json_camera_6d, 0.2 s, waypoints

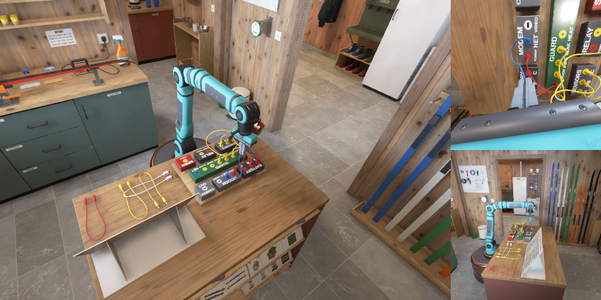R 83 8 1148, -4 74 67, -72 -49 49, 2. Base. Camera 979, 4 -74 -67
{"arm": {"position": [0.083, 0.008, 1.148], "rotation": [-0.694, 0.461, -0.554, -0.719, -0.490, 0.493], "gripper": 0.002}, "base": [0.000, 0.000, 0.000]}

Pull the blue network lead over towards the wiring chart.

{"arm": {"position": [0.072, 0.005, 1.134], "rotation": [-0.693, 0.451, -0.562, -0.719, -0.491, 0.492], "gripper": 0.000}, "base": [0.000, 0.000, 0.000]}
